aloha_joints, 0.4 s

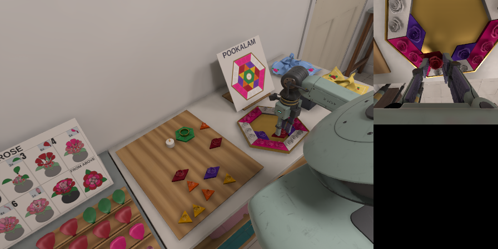R joints 102 107 -69 117 -65 100 14, 531 -247 67, 0 0 -100, 12 -99 0, 31. Torso joints 462. Base. Camera 66 314 761, 69 -23 -68, -41 -90 -12
[1.774, 1.867, -1.211, 2.039, -1.139, 1.741, 0.238, 0.26, 0.462, 0.000, 0.000, 0.000]

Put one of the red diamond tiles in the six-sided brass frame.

[1.776, 1.858, -1.225, 2.053, -1.154, 1.729, 0.243, 0.00, 0.462, 0.000, 0.000, 0.000]
